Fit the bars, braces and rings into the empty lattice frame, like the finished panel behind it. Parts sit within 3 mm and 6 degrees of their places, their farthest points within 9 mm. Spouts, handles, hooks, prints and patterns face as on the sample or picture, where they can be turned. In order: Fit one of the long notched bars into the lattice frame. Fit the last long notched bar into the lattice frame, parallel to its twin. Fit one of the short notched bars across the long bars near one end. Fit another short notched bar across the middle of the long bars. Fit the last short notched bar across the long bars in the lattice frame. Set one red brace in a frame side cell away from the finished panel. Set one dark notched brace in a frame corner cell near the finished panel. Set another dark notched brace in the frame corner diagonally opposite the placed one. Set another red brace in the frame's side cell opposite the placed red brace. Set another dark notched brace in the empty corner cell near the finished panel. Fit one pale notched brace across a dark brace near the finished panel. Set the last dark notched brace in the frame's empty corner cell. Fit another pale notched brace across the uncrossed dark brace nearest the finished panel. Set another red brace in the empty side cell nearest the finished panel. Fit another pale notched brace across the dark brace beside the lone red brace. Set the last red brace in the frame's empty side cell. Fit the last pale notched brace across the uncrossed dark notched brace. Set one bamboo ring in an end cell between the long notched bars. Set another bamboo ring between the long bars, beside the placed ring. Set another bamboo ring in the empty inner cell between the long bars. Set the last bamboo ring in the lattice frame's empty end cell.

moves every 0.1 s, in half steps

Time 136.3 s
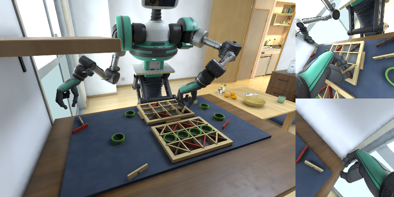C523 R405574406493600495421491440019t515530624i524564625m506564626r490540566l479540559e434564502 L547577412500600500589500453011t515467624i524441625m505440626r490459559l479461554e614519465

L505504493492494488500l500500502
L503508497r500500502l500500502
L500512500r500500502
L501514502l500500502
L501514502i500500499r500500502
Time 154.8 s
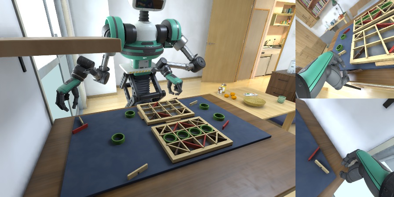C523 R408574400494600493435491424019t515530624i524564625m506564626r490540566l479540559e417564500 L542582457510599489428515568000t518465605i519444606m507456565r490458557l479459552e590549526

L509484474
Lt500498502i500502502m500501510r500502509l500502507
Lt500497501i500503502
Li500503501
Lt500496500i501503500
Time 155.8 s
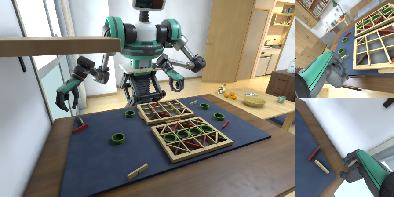C523 R408574400494600493435491424019t515530624i524564625m506564626r490540566l479540559e417564500 L543576455510599489428515568000t517460606i519448608m507457572r490460565l479461558e590548523

Li501503498m500500497r500500497l501500497
Lm500500497r500500497
Lr500499498l500499498
Lm500499498
Lt501500502i499500503m500500501r500499499
Lt501508509i498486513m499500515
Lt500530518i500465519m498486540r500500502l500500501
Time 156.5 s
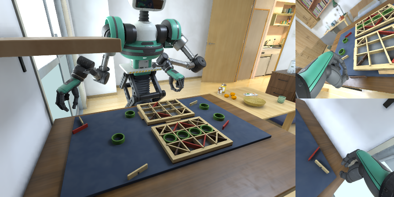C523 R408574400494600493435491424019t515530624i524564625m506564626r490540566l479540559e417564500 L543575455510599489428515568000t518460607i519448610m507457570r490459561l479460555e590548522

Lt497544516i501454513m498454552r500501503l500501502
Lt497539508i503465503m499444540r500502503l500501504
Lt499523500i505482498m502456517r500501503l500501503
Lt499512497i504492497m502479501
Li503493498m501488499
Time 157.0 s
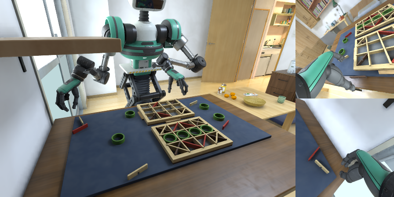C523 R408574400494600493435491424019t515530624i524564625m506564626r490540566l479540559e417564500 L543575455510599489428515568094t516509624i522399626m506401626r490460565l478461559e590548522

hold
hold
Lm500499500
L500498500t500490502i500505501m500505500
L500494500t500485502i500511501m500511500
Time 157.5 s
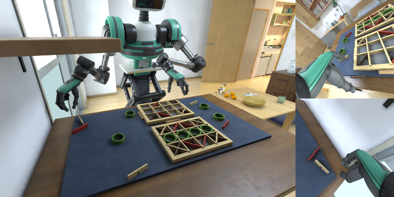C523 R408574400494600493435491424019t515530624i524564625m506564626r490540566l479540559e417564500 L543575455510599489428515568096t515508624i523398625m506397625r490460566l478461559e590548522

L498492501500502500500t500484501i500512501m500512500
L500494503500504500500t500489500i500511500m500512500
L500498503500506500500t500490500i500511500m500512500
L500500503499506498500t500488500i500511500m500512500
L500500503499504498500t500486500i500511500m500512500
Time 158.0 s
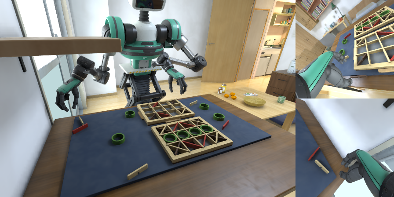C523 R408574400494600493435491424019t515530624i524564625m506564626r490540566l479540559e417564500 L543574455510599488430515570060t515490625i523415626m506414625r490460566l478461559e591547523

L500500503500504500500i500511500m500512500
L500500503500506500500t500491500i500512500m500512500
L500500503t500491500i500512500m500512500
L500500503499504498500t500490500i500513500m500512500
L500500503499506498500t500491500i500506500m500505500
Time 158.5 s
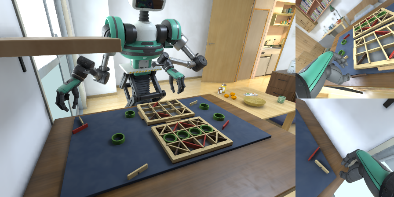C523 R408574400494600493435491424019t515530624i524564625m506564626r490540566l479540559e417564500 L543574456511599487434517573022t515472625i524435626m506435626r490460566l478461559e593546524

L500498503500506500500t500496500i500505500m500505500
L500500503500504500500t500499499i500503499m500502499
L500500503500504500500t501495498i500505499m500505499r500499498l501500499
L500500503500506500500t500499500i500501500m500501500r500500501l501500501
L500498503499506498500t500495499i500502499m500502499r500500499l500500499
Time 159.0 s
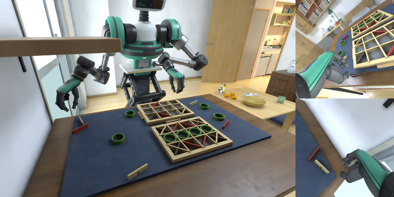C523 R408574400494600493435491424019t515530624i524564625m506564626r490540566l479540559e417564500 L543574457510599487438517576013t515467624i524439625m506439625r490460565l479461559e594545526

L500498503499504498500t500495499i500502499m500501499r500500497l500500498
L500500503500504500500t500501500i500499500m500499500r500500501l500500501
L500500503500504500500t500503501
L500500503500506500500r500500502l500500502
hold
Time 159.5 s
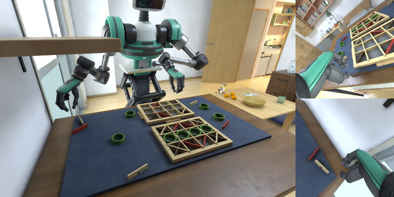C523 R408574400494600493435491424019t515530624i524564625m506564626r490540566l479540559e417564500 L543574457510598486441517579014t515467624i524439625m506438625r491460566l479461560e595544527

L500502503499504498500
L498510504499506498500
L498518504500506500500
L500522503498504501500e508494509
L500522503498504501500
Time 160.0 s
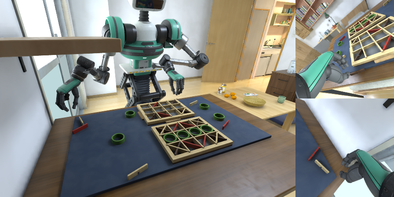C523 R408574400494600493435491424019t515530624i524564625m506564626r490540566l479540559e417564500 L542578458510598484445518581014t515468624i524439625m506438625r491460566l479461560e597543530

L501522502500504500500
L501520502
hold
L498502501
hold
hold
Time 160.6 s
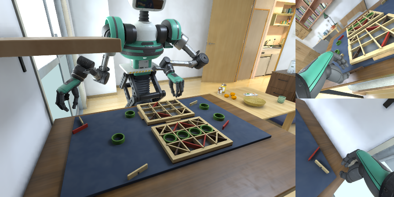C523 R408574400494600493435491424019t515530624i524564625m506564626r490540566l479540559e417564500 L542581458510598485446518582014t515468624i524439625m506438625r491460566l479461560e597543531

L500508497494504508500
L500518497490508516500
L501520502493506514500
L501518502
L500516500
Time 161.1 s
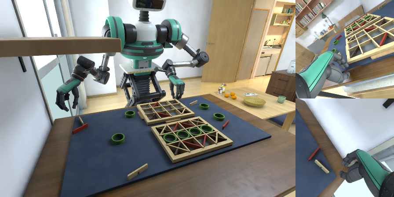C523 R408574401494600493435491424019t515530624i524564625m506564626r490540566l479540559e417564500 L542585458501598480448518583014t515468624i524439625m506438625r491460566l479461560e600541537

L500512500
hold
hold
Lt500497500i500502500m500501501
L500502500t500495500i500504500m500503501
Lt500495500m500504500
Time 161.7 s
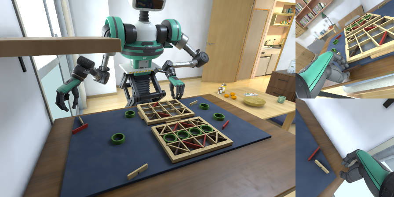C523 R408574400494600493435491424019t515530624i524564625m506564626r490540566l479540559e417564500 L542587458501598480448518583011t515465624i524440625m506439625r491460566l479461560e599542537

Lt500496500i500504500m500505500
Lt500496500i500504500m500505500
Lt500496500i500504500m500505500
Lt500496500i500505500m500505500
Lt500499500i500505500m500506500
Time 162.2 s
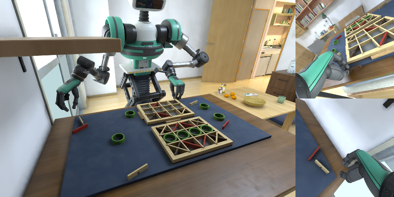C523 R408574400494600493435491424019t515530624i524564625m506564626r490540566l479540559e417564500 L542586457502598479448519583002t515460625i524446626m506442626r491460566l479461560e599542537

Lt500497499i500501500m500502499
Lt500496498i499500499r500500499l500500498
Lr500499498
Lt500497499m500502499l500500498
Lr499499498
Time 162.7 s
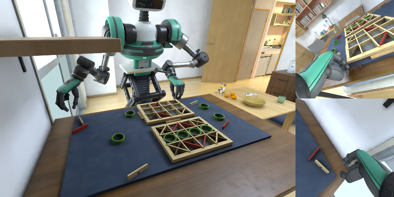C523 R408574400494600493435491424019t515530624i524564625m506564626r490540566l479540559e417564500 L542586458502598479448518583001t515459624i523446625m506442625r491459564l478461558e599542537

hold
hold
hold
L498504501494510490500t500499500m500501500
L496504501487516479500t501500500i500501500m500501500
L495504504481516479500t500501500i500499500m500498500
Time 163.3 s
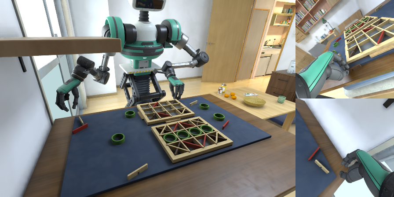C523 R408574400494600493435491424019t515530624i524564625m506564626r490540566l479540559e417564500 L542587458506597476453524585001t515460624i523446625m506442625r490459563l478461557e599542537

L494506508477512480500t500502500i500498500m500497500e499500511
L496506511474508483500i500498500e498502513
L495506510472506487500m500499500
L495506510475502490500t500501500i500499500m500502500
L497504508479500492500t500502500r500500502l500500501
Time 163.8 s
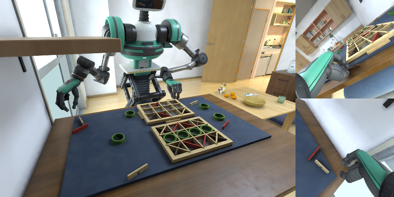C523 R408574400494600493435491424019t515530624i524564625m506564626r490540566l479540559e417564500 L541588459519587454465550579006t515462624i524443626m506440625r490459563l478461557e598543541

L498502504486500493500
Ll501500502
Lt500502500r500501501
hold
Lt500499500i500503500m500503500r500501501
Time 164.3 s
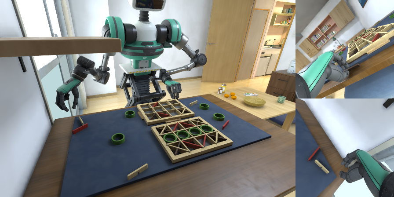C523 R408574400494600493435491424019t515530624i524564625m506564626r490540566l479540559e417564500 L541588459521583448467556576006t515463624i524442626m506442625r490460565l479461559e597544542

Lt500497501i500505500m500505500
Li500506500m500505500
Lt500501500
Lt501496498i499503498m500502498
Lt501492497i499504498m499503498r500500497l500500497
